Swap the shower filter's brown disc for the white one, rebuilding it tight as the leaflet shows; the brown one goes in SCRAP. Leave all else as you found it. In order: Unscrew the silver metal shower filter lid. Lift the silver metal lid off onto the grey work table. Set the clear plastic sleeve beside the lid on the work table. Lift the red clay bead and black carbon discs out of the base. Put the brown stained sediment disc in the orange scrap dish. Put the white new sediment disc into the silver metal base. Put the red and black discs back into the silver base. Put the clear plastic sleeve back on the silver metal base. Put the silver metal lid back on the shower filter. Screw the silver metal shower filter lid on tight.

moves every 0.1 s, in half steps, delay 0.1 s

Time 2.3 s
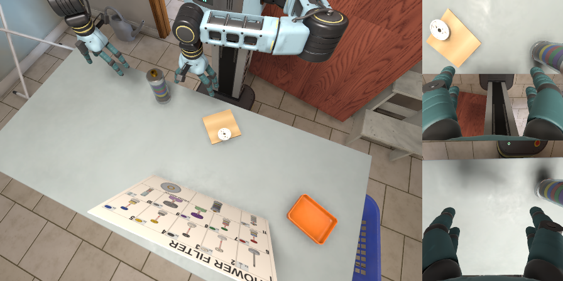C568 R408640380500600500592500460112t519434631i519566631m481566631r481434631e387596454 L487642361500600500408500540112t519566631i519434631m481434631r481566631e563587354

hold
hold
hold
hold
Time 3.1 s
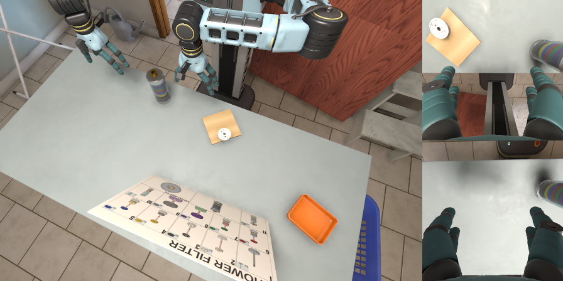C568 R408640381500600500592500460112t519434631i519566631m481566631r481434631e388596454 L487642362500600500408500540112t519566631i519434631m481434631r481566631e563587354

R503500503t500501500i500499500m500499500r500501500 L502500501500502500500t500499500i500501500m500501500r500499500
R505506512502506494500t500512500i500488500m500488500r500512500 L497498503500510500500t500488500i500512500m500512500r500488500
R510512523501512488500 L490496506500520500500
R517522538503522480500t500511500i500489500m500489500r500511500 L481492508500532500500t500489500i500511500m500511500r500489500
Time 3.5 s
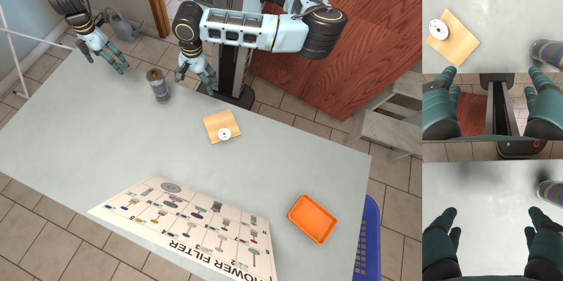C568 R409640382502600501591499459104t519440632i519561632m481561632r481439632e387596455 L487642362500600500409500542105t519560632i519439632m481439632r481561632e563587354

R525528548503528472500t500503500i500494500m500494500r500506500 L473492507500542500500t500489500i500511500m500511500r500489500
R529532553505534466500t500509501i500487502m500487502r500513502 L471490509500548500500t500489500i500511500m500511500r500489500
R532534552505536464500t500504500i500497500m500497500r500503500 L468490510499550502500t500497500i500505500m500505500r500495500
R535532548505538464500i500498499m500498499r500502499 L468490510499552502500t500486499i500523499m500523499r500477499
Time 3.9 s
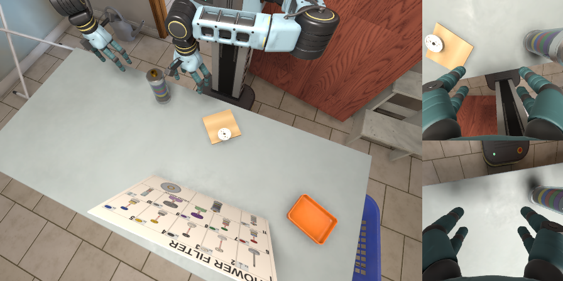C568 R412645389517599501583487445083t519450632i519549632m481549632r481451632e386599462 L483641363501600500421500561078t519546631i519452632m481452632r481548631e559587354

R536530545508536463500t500508500i500487500m500487500r500513500 L468490510499552502500t500497500i500504500m500504500r500496500
R537526539508536463500t500523498i500465495m500465495r500535495 L471490509500552500500t500486499i500520498m500520498r500480498
R538524535506536462500t500506500i500491500m500491500r500509500 L471490509500552500500t500504500i500494500m500494500r500506500
R540522529506538462500t500492499i500511499m500511499r500489499 L470490511500552500500t500504500
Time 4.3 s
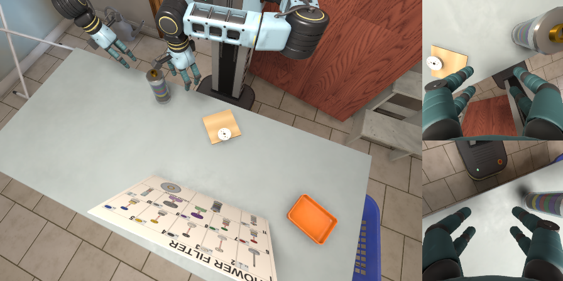C568 R418650396536593499566474429050t519464631i519531632m481531632r481469632e386602471 L477639364500600500441500581055t519537631i519466631m481466631r481535631e554587354

R539520525506538462500 L470492511499552502500i500490500m500490500r500510500
R538518520505538464500 L468492510499552502500
R537518516505536464500 L469492508499552502500
R536516514505536464500 L469490508500552500500
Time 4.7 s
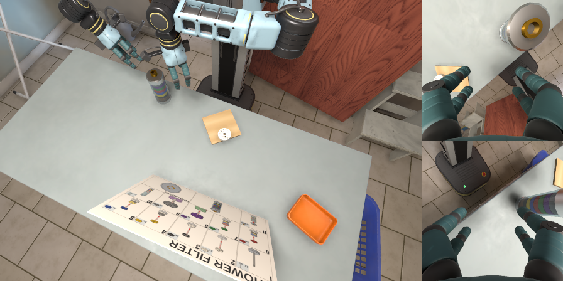C568 R424653399553585492544465417079t519452631i519547631m481547631r481453631e387603479 L472638366500600500467500594070t519543631i519457631m481457631r481543631e548588355

R535514509506536462500 L471490509500552500500
R532512504506538462500 L471490509500552500500
R531512500505538464500 L471490509499550502500
R530512497505538464500 L468490510499552502500
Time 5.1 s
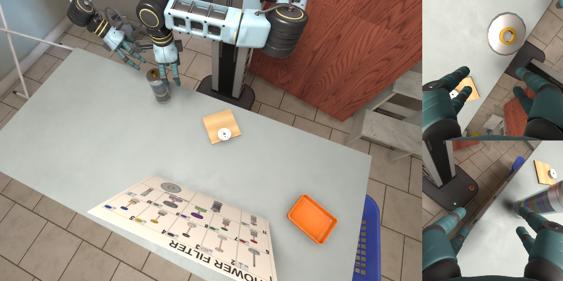C568 R430655400566573483519462410081t519451631i519549631m481549631r481451631e388604485 L467637367501600500495500600070t519543631i519457631m481457631r481543631e543588357

R529512493505536464500 L468490510499552502500
R527510491505536464500 L468490510499552502500
R524512488505536464500 L470490511500552500500
R521512485505538464500 L471490509500552500500
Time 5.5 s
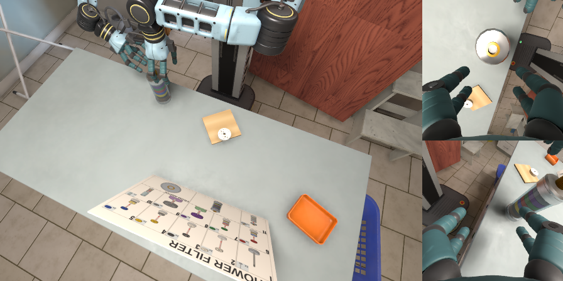C568 R434657399575560471493464407081t519451631i519549631m481549631r481451631e389605488 L461635368500600500523500597070t519543631i519457631m481457631r481543631e538588358

R519512482505538464500 L471490509500552500500
R517512482505538464500 L470490511499552502500
R514512479505538464500 L470490511499550502500
R512514478505538464500 L470490511499550502500
